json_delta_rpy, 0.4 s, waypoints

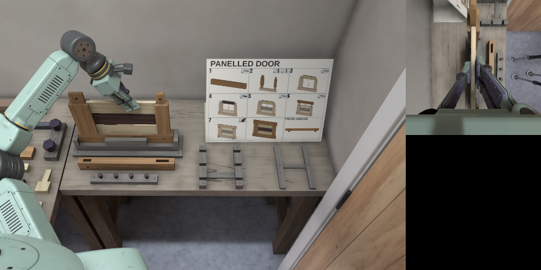R 760 -168 237, -6 -42 -91, -98 17 -1, 8. Base. Camera 2 -228 1078, 58 -13 -81, -18 -98 2

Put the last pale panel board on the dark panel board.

{"arm": {"position": {"x": 0.0, "y": 0.0, "z": -1.0}, "rotation": {"roll": 0.1, "pitch": 0.0, "yaw": 0.0}, "grip": 0.16}, "base": {"forward": 0.2, "left": -0.3, "turn_left": 0.0}}
